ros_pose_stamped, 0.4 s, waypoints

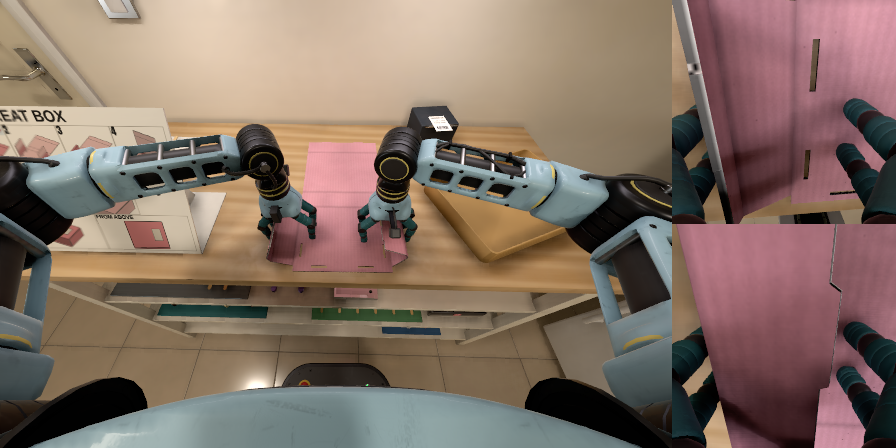R 435 -114 20, 0 -7 -100, 2 100 -7, 81, tips 19 -49 131, 19 48 131, -19 48 131, -19 -48 131. L 440 105 22, 0 -9 -100, -2 -100 9, 81, tips 19 48 131, 19 -49 131, -19 -49 131, -19 49 131. Base. Head 0 54. Camera 126 1 484, 58 0 -81, 0 -100 0
right_pose: {position: {x: 0.4353, y: -0.1145, z: 0.0199}, orientation: {x: 0.010, y: 0.999, z: -0.034, w: 0.001}}
right_gripper: {position: 0.0809}
right_thumb: {thumb_x: 0.0186, thumb_y: -0.0486, thumb_z: 0.1312}
right_index: {index_x: 0.0186, index_y: 0.0485, index_z: 0.1308}
right_middle: {middle_x: -0.0186, middle_y: 0.0485, middle_z: 0.1311}
right_ring: {ring_x: -0.0186, ring_y: -0.0485, ring_z: 0.1310}
left_pose: {position: {x: 0.4402, y: 0.1047, z: 0.0222}, orientation: {x: 0.999, y: -0.012, z: 0.001, w: 0.044}}
left_gripper: {position: 0.0814}
left_thumb: {thumb_x: 0.0186, thumb_y: 0.0484, thumb_z: 0.1312}
left_index: {index_x: 0.0186, index_y: -0.0492, index_z: 0.1312}
left_middle: {middle_x: -0.0186, middle_y: -0.0491, middle_z: 0.1314}
left_ring: {ring_x: -0.0186, ring_y: 0.0485, ring_z: 0.1311}
base: {forward: 0.0000, left: 0.0000, turn_left: 0.000}
head: {pan: 0.001, tilt: 0.950}

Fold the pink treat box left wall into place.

right_pose: {position: {x: 0.4352, y: -0.1151, z: 0.0185}, orientation: {x: 0.011, y: 0.999, z: -0.035, w: 0.000}}
right_gripper: {position: 0.0815}
right_thumb: {thumb_x: 0.0186, thumb_y: -0.0488, thumb_z: 0.1312}
right_index: {index_x: 0.0186, index_y: 0.0487, index_z: 0.1307}
right_middle: {middle_x: -0.0186, middle_y: 0.0483, middle_z: 0.1313}
right_ring: {ring_x: -0.0186, ring_y: -0.0488, ring_z: 0.1310}
left_pose: {position: {x: 0.4395, y: 0.0764, z: 0.0357}, orientation: {x: 0.999, y: -0.011, z: 0.000, w: 0.044}}
left_gripper: {position: 0.0800}
left_thumb: {thumb_x: 0.0186, thumb_y: 0.0484, thumb_z: 0.1313}
left_index: {index_x: 0.0186, index_y: -0.0477, index_z: 0.1313}
left_middle: {middle_x: -0.0186, middle_y: -0.0487, middle_z: 0.1315}
left_ring: {ring_x: -0.0186, ring_y: 0.0485, ring_z: 0.1313}
base: {forward: -0.0001, left: -0.0001, turn_left: 0.000}
